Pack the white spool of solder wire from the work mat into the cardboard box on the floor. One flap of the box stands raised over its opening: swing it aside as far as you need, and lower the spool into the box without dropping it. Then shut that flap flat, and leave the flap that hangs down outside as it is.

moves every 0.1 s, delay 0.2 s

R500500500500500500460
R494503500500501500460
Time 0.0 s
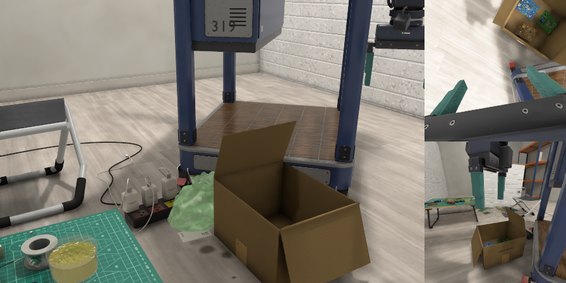C521 R603552472500600500404500529110e591369463

R485508501500502500460
R471516503500505500465
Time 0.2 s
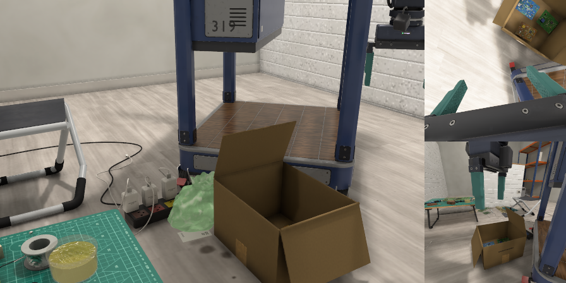C521 R603552472500600500404500529109e591369463

R459524504500507500500
R448531505500509500500
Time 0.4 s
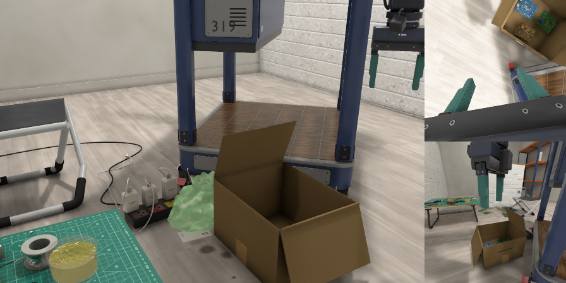C521 R600553472500600500405500530067e589370461

R441534505500510500500
R437536506500510500500
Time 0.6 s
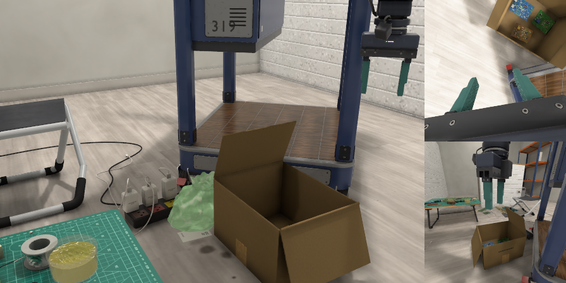C521 R593557473500600500406500534064e582374457

R436537506500510500500
R436538507500510500500
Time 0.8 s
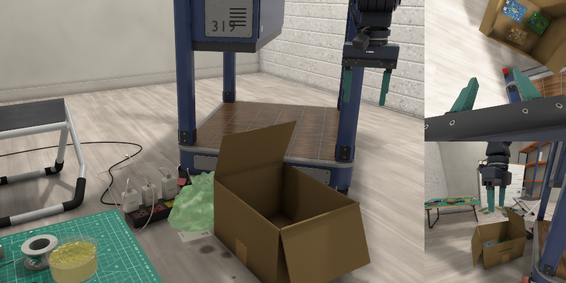C521 R584563473500600500408500539064e571380452

R436538507500511499500
R435538506500511499500
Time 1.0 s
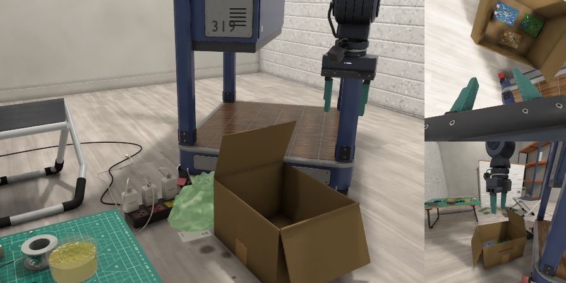C521 R571570474500600500411499545064e552391446

R435537506500511500500
R438535511500509500500e422540504
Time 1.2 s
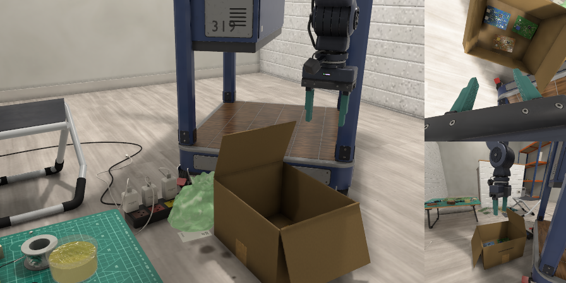C521 R563575475500600500413500549064e545395445

R444531517500508500500
R453522525499506500500
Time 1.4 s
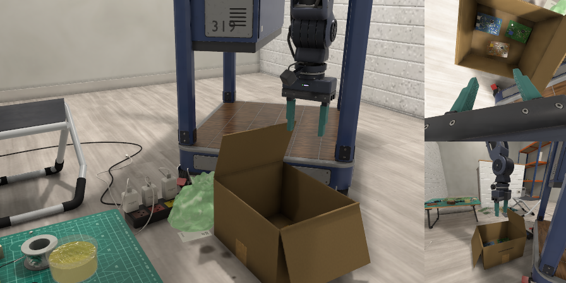C521 R550583476500600500417500555064e526405444

R465512532
R473504538
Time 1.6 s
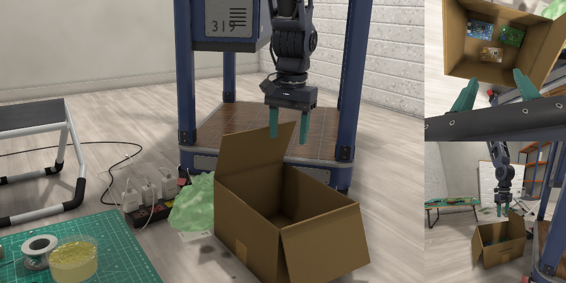C521 R544586478500600500418500558064e520408445

R477499539
R480497538
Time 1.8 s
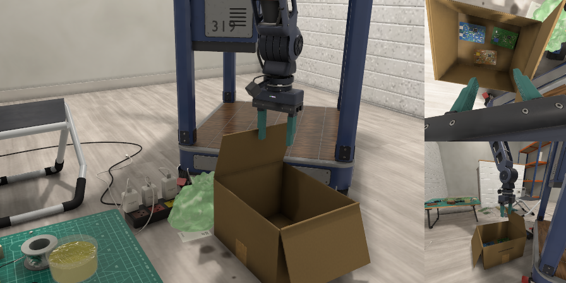C521 R538588483500600500420500560064e510412446

R482496533
R487497524
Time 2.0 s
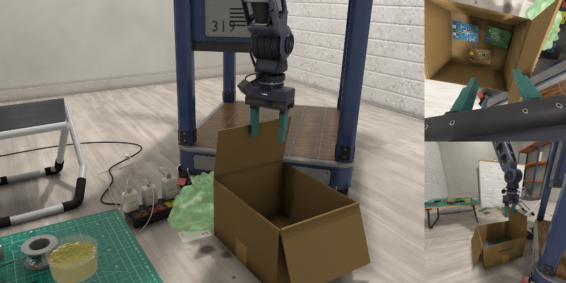C521 R534588489500600500420500560064e503415448

hold
hold
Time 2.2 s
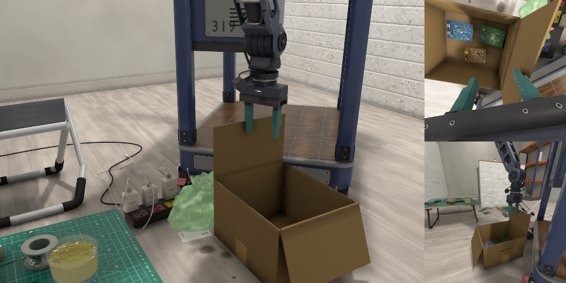C521 R531587494500600500420500560064e498416449

R499500502
hold
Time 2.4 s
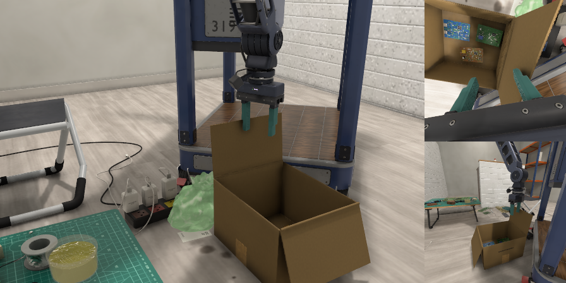C521 R530587497500600499420500560064e496417450

hold
R492497491
R484493481
